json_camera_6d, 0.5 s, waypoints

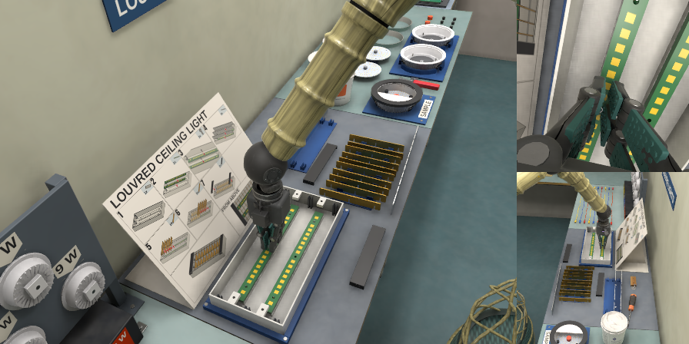R 31 155 997, 7 75 66, 89 25 -38, 7. Camera 812, -8 -75 -66
{"arm": {"position": [0.031, 0.155, 0.997], "rotation": [0.449, -0.613, 0.650, 0.890, 0.249, -0.381], "gripper": 0.007}}

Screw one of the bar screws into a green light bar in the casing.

{"arm": {"position": [0.031, 0.155, 0.998], "rotation": [0.427, -0.619, 0.659, 0.901, 0.233, -0.365], "gripper": 0.017}}
